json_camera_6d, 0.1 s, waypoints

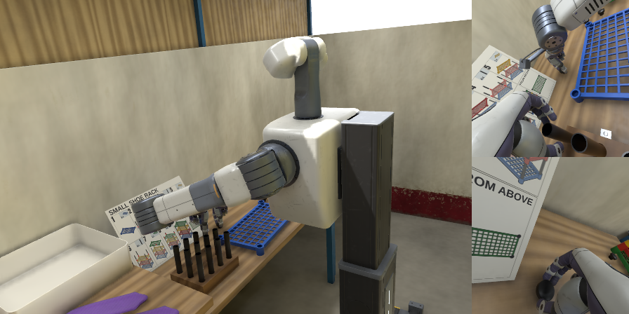R -80 317 1767, 10 95 30, -33 -25 91, 28, tips 15 23 125, 24 66 126, 6 66 126, -10 40 66, -21 39 60. L -125 293 1473, 10 95 30, 17 28 -95, 34, tips 15 -23 124, 24 -72 125, 6 -71 125, -10 -40 66, -21 -39 60. Base. Camera 848, -10 -95 -30
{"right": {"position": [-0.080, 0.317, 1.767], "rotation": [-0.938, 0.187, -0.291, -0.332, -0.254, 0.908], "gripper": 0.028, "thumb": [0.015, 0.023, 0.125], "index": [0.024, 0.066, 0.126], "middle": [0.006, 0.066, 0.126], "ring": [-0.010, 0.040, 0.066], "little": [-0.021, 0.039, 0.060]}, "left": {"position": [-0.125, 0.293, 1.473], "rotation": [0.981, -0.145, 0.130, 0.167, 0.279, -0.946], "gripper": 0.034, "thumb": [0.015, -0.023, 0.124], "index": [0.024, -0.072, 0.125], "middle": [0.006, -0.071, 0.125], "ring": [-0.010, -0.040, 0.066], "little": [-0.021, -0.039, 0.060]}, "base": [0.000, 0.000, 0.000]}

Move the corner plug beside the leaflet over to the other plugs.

{"right": {"position": [-0.082, 0.298, 1.761], "rotation": [-0.938, 0.187, -0.291, -0.332, -0.254, 0.908], "gripper": 0.014, "thumb": [0.015, 0.028, 0.123], "index": [0.023, 0.063, 0.125], "middle": [0.006, 0.064, 0.125], "ring": [-0.010, 0.040, 0.065], "little": [-0.021, 0.039, 0.058]}, "left": {"position": [-0.126, 0.292, 1.473], "rotation": [0.981, -0.144, 0.130, 0.167, 0.279, -0.946], "gripper": 0.034, "thumb": [0.015, -0.022, 0.125], "index": [0.023, -0.071, 0.125], "middle": [0.006, -0.071, 0.125], "ring": [-0.010, -0.040, 0.065], "little": [-0.021, -0.039, 0.060]}, "base": [0.000, 0.000, 0.000]}
